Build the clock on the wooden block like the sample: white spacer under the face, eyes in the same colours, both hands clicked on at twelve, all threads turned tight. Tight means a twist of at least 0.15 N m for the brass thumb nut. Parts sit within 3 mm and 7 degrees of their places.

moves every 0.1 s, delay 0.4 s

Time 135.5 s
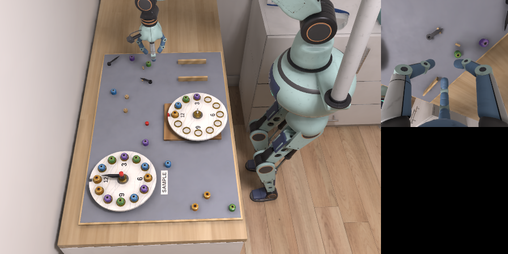C553 R458752533501600500484500599044t500470646i526515646m474515646e531643524

hold
hold
hold
R501508500t500505500i496497500m504498500
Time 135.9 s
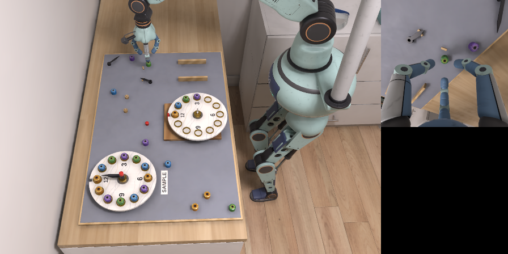C553 R453759539501600500484500599044t500470646i526515646m474515646e526651527

R501517500
R501523501t500505500m504498500
R500523501t500505500i496498500m504498500
R500517500t500505500i496498500m504498500
R500511500t500505500i496498500m504498500
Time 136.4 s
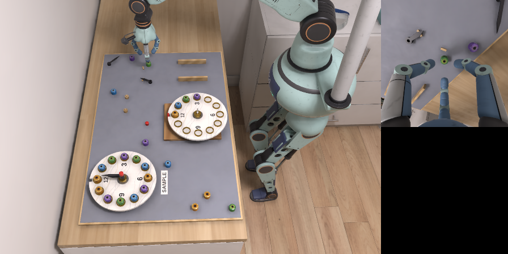C553 R453760539500600500484500599043t500471646i525515646m474515646e526652527

R500505500t500505500i496498500m504498500
Rt500505500i496498500m504498500
Rt500505500i496498500m504497500
Rt500505500i496497500m504497500
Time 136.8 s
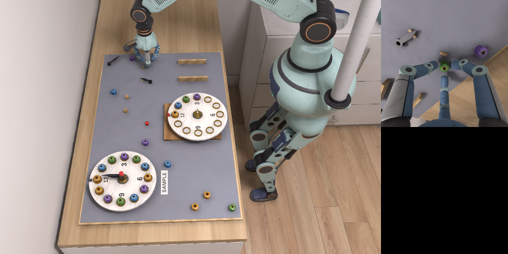C553 R453769539501600500484500599031t500478646i520512647m479512646e523657528

Rt500501500i498499500m500499500
Rt500503498i496497498m504498498
R500496500t500506496i492495495m508495495
R500490500t500509496i489494494m512494494
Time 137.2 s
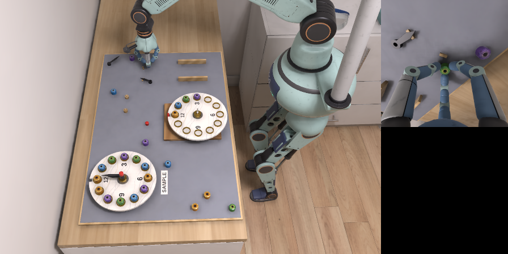C553 R453771539501600500484500599020t500484647i516510647m484510647e523657528

R501483499
R503477497500499501500m510494495
R509469492500496500500
R516464485500493500500
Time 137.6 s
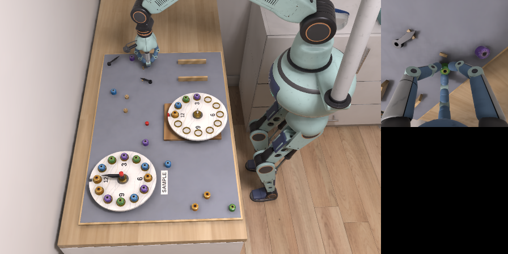C553 R453769539501600500484500599017t500485646i515508646m485509646e523657528

R524470476500490500500
R532479470500487499500
R536489466500485499500
R537495465500485499500
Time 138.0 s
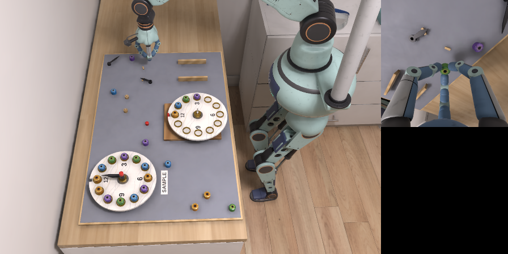C553 R456758537500600500480500598017t500485646i515508646m485509646e527649526

R537498465500485499500
R537500464500485499500
R537500464500485500500
R537500465500485500500
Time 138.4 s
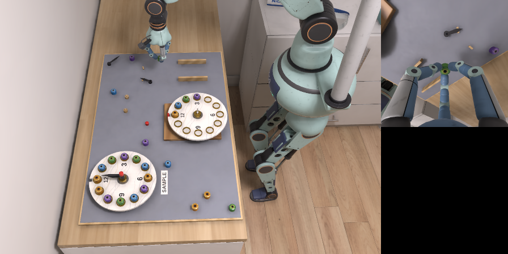C553 R470750523500600500461500592017t500485646i515508646m485509646e537635520

R538500465499485499500
R537501465499485499500
R537501465500485499500
R537502465500485499500
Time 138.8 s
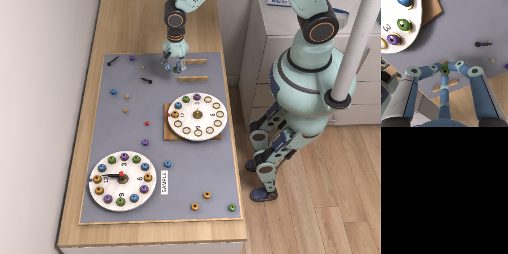C553 R486750508499600501441499581017t500485646i515508646m485509646e546626512

R535506467499485499500
R531511472499487499500
R520513481500492500500
R510514489500496500500
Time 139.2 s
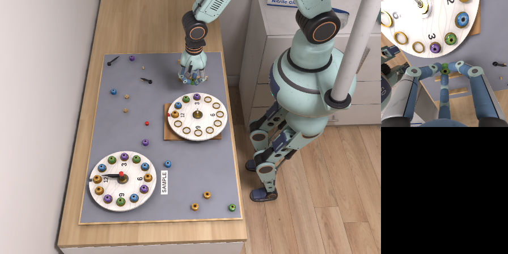C553 R503750492500600501424499565017t500485646i515508646m485509646e555620506

R504509496
hold
hold
hold
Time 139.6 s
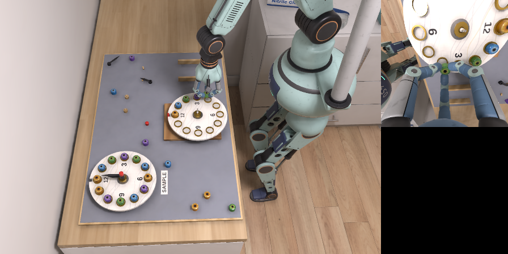C553 R514755482500600501415499552017t500485646i515508646m485509646e558619500

hold
R500502500
R501505501
R502506502
R502506502
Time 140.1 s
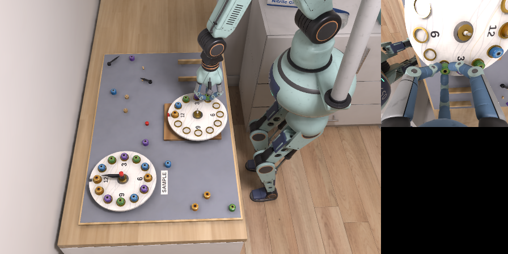C553 R514756481500600501414500552017t500485646i515508646m485509646e557620499

R501505503
R500504503
R500504501
R499503499
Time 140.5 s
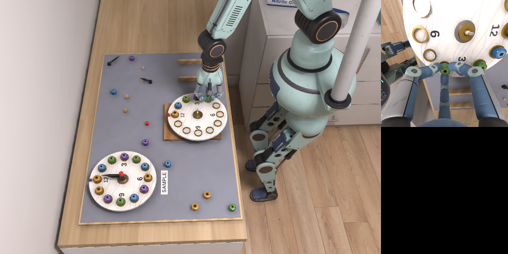C553 R515758482500600500414500552017t500485646i515508646m485509646e556621499

R499502499
hold
hold
R500500500t500504498i495497498m505497498
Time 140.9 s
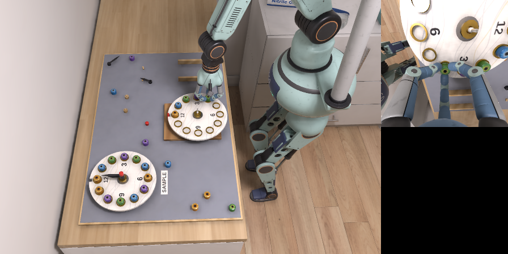C553 R515760483500600500414500552017t500485646i515508646m485509646e555622499

R500499500t500499500i499500500m501500500
Rt500498500i502501500m498501500
R500498500t500496500i503502500m496502500
R500494500t500488500i509505500m491505500
R499489500t500487500i511506500m489506500
R493484501i508504500m493504500
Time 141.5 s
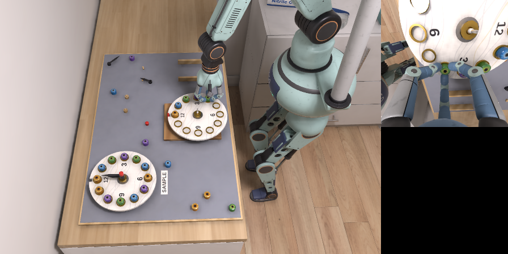C553 R515760482500600500414500552018t500485646i515509647m484509646e554622499

R485481503500502500500
R471483505500504501500
R457488508500505502500
R450493509499506502500
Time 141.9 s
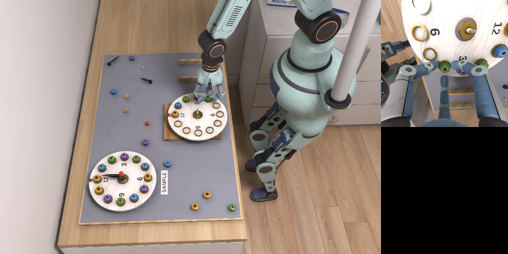C553 R515758482500600500414500552036t500474647i522513647m477513646e556621499

R448497510499507502500
R448499510500507502500
R448500509500507503500
R449500509500507503500
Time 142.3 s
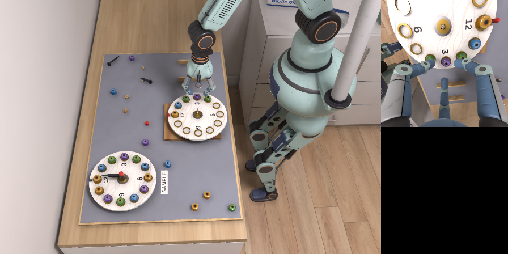C553 R503751485499600500417499556044t500470646i526515647m474515646e555621502

R449500510500507503500
R448501510499506503500
R449501509499506503500
R449500509500507503500
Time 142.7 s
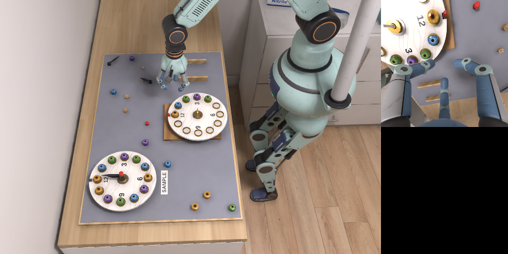C553 R480750489496600500423497564044t500470646i526515647m474515646e545628503

R448500510500507503500
R449502509499506502500
R450505509499506503500
R454511509499506503500
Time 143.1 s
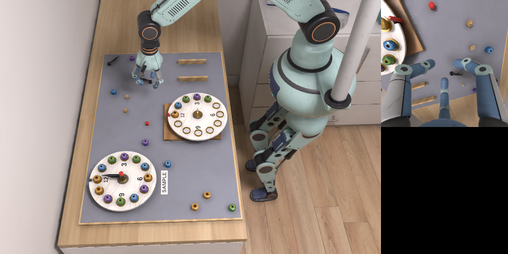C553 R457750493493600499430496572044t500470646i526515647m474515646e533640505

R460516507499505503500
R473519504500504502500
R486517502
R495509500
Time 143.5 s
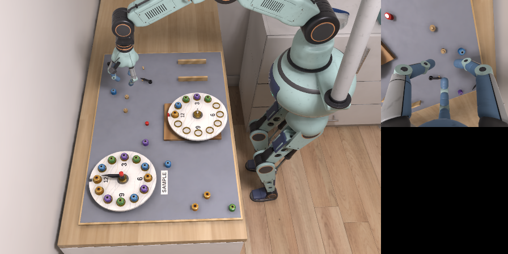C553 R435751497490600499438495578044t500470646i526515647m474515646e522658507

R499503500
hold
hold
hold
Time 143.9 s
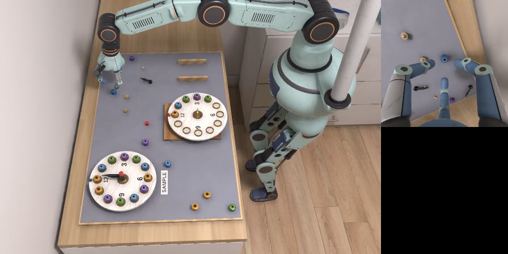C553 R423758500489599500443494582044t500470646i526515647m474515646e515679507

R498508500t500505500i495498500m504498500
R497517500
R497522500m504498500
R497522500t500505500i496497500m504498500
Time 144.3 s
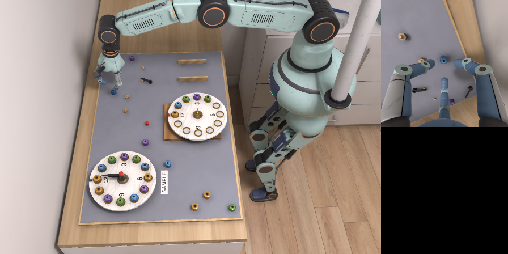C553 R422759500488599500443494582044t500470646i526515647m474515646e515680507

R498517500i496497500m504498500
R499511500t500504500i496497500m504498500
Rt500505500i495498500m504497500
Ri495498500m504497500
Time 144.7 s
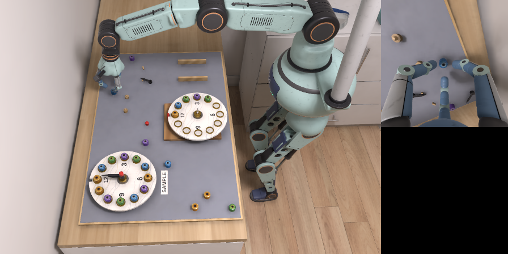C553 R421765500488599500443494582036t500475646i522513647m477513646e514686507

Rt500505500i495498500m504497500
Rt500505500i495497500m504498500
Rt500499500i495497500m501500500
Rt500502499i497498498m503498498
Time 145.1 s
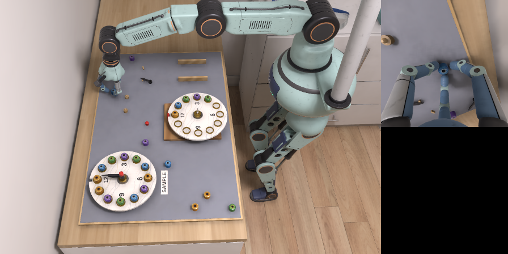C553 R421770500488599500443494582026t500480646i518510647m481511646e513690507

R500496500t500505497i493496495m508495496
R501490500t500507497i493496495
R502482499i495497497
R504476498i497498499
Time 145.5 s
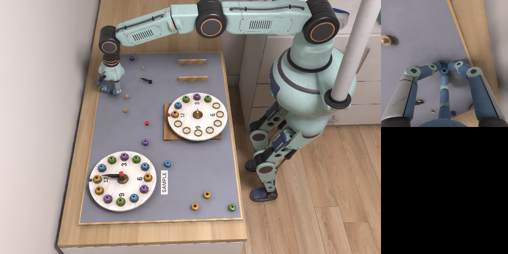C553 R421770500488599500443493582019t500483647i514508648m484510647e513690507

R514468496t500503499i497498499m503498498
R526463494t500499502i502501503m499501503
R538469491t500499503i502501504
R547481488t500500502i501501503m499501503
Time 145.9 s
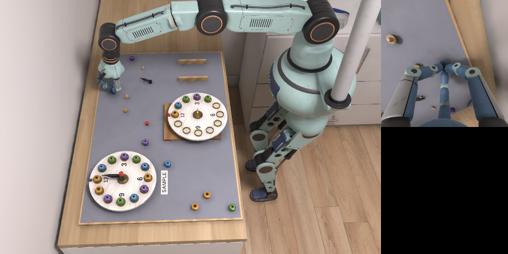C553 R421766499488599500443493582005t500488644i508505643m491506644e513686507

R553491487t500503501i498499501m502498501
R548498489t500505500i496497500m504498500
R527501493i496497500m504497500
R507501498t500505500i496498500m505497500
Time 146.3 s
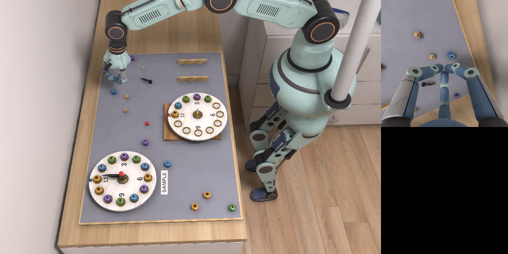C553 R431752497487599500443493582006t500488646i508505646m490506646e521661506

Rt500503499i496498498m504498498
R499500500500500500500t500504498i494497497m505497497
R495496501t500497499i500500498m499501498
R488493504t500486499i512506499m489507499
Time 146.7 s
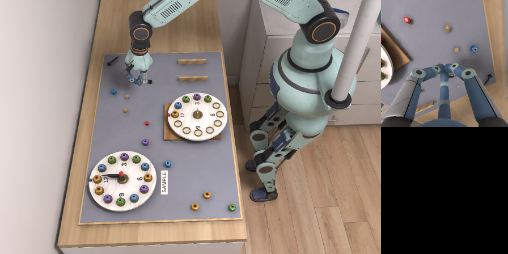C553 R450750492487599500443493582001t500492647i507504647m492504647e531643504

R476494508t500479500i519511500m482511500
R465497511t500482500i518511500m483510500
R457502513499500500500i512507500
R456508513
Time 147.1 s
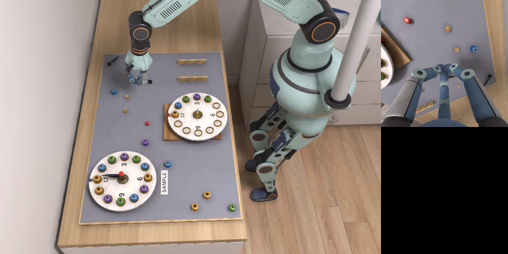C553 R448749492487599500443493582000t500492647i506504647m493504647e531643504

R464518511
R473527508
R485525504
R494519501
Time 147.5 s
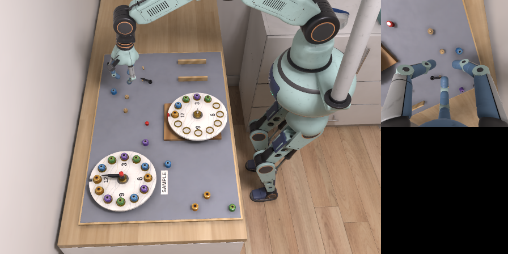C553 R434747497488599499443494582040t500471647i524514647m476514646e523655506

R498509500
R499503500500501501500
hold
hold
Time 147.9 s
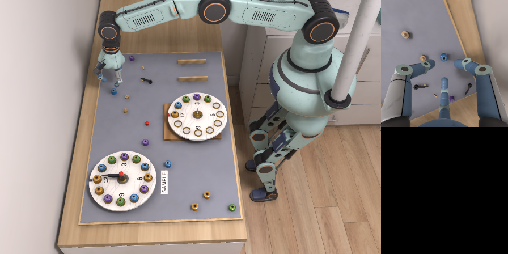C553 R423757500488599499443494582044t500470647i526515647m474515646e515677508

hold
R499507499t500505500i496497500m504498500
R497516498
R497522498t500505500i496498500
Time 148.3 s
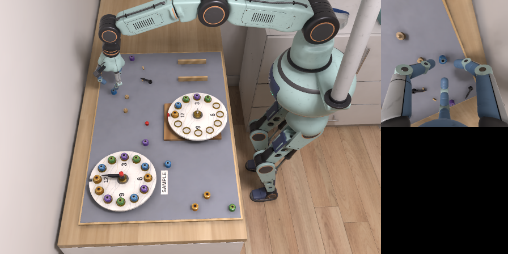C553 R422760500487599499444494582044t500470647i526515647m474515646e515679508

R497521499t500505500i495498500m504498500
R498516500t500505500i495498500m504498500
R500510500t500505500i495497500m504498500
R500504500t500505500i495497500m504498500
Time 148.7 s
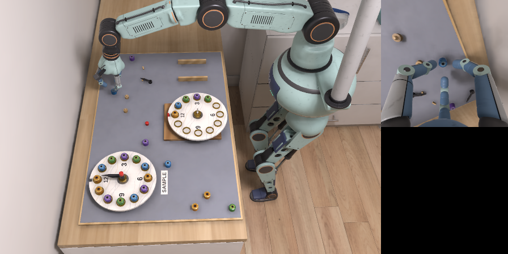C553 R421764500487599499444494582036t500475647i523513647m477514646e514682508

Rt500505500i495497500m504497500
Rt500505500i495497500
Rt500501500i495497500m499500500
Ri495497500m499500500
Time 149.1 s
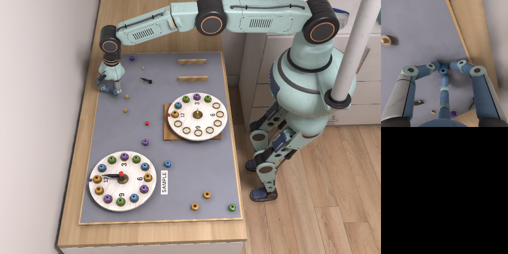C553 R421770500487599499444494582026t500480647i518510647m481511646e513688508

R500500500t500504498i497498498m504497498
R500496500t500508497i494496496m509495496
R500490500i494496496m510494496
R501482500t500507497
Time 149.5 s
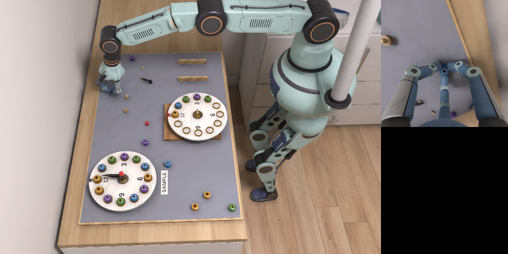C553 R421770500487599499444494582019t500483647i513508647m482511647e513688508

R504475499i495498497
R515468496t500503499i496498498m503498499
R527464493t500500503i501501503m498501504
R539470490m498501504
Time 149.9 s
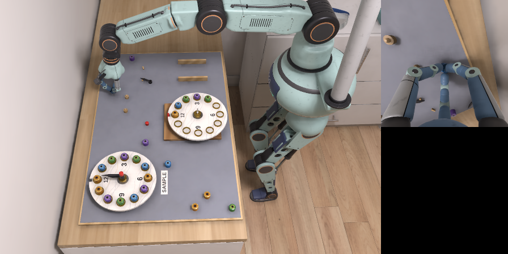C553 R421767500487599499444494582007t500489645i508505645m488507644e513687508

R548482488t500501502i500500503m500500503
R552492487t500505500i497498500m504498500
R541498490i496497500m505497500
R520501495m505497500
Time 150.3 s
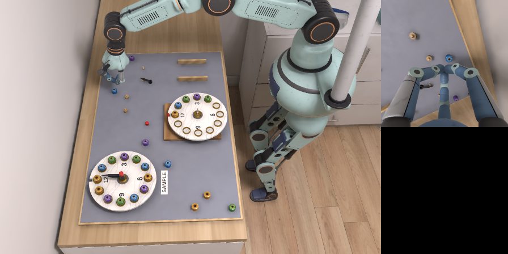C553 R429753498486599499444493582003t500491646i507504645m490505645e518667507

Rt500502499i498498499m503498499
R499501501t500506497i494496496m506497496
R500500501m506497496
hold
